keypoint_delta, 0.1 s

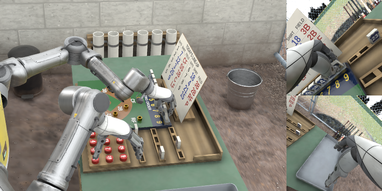R -37 850 923, 0 100 0, 98 0 18, 104, tips 9 -10 133, 25 112 135, 7 113 135, -11 113 131. L 154 1108 1465, 17 98 15, -98 18 -9, 7, tips 17 -38 134, 26 -62 135, 7 -61 135, -11 -47 60. Base. Camera 2039, 3 57 82, 100 -5 0

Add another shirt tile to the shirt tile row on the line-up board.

R500500500500500500500500500 L508501505492502491479507490t498479493i498509497m499512494r500501500 B500500500
